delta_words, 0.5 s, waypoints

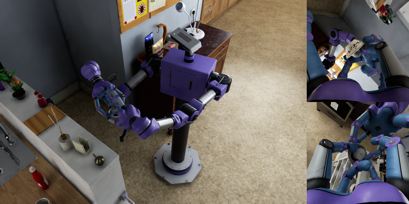R -214 919 848, 54 53 -66, -77 0 -63, 71, tips 0 -45 179, 64 0 180, 1 47 180, 26 0 113. L -207 907 838, -60 34 73, -77 0 -63, 32, tips 0 26 178, 140 0 161, -1 -26 179, -140 0 161. Camera 1055, -1 71 70, 100 1 0

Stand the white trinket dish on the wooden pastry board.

R down 1 tipaway 0 close 15t500511496i500500500m500487496r500500500 L right 0 tipaway 0 open 13t500506501i500500500m501496500r500500500
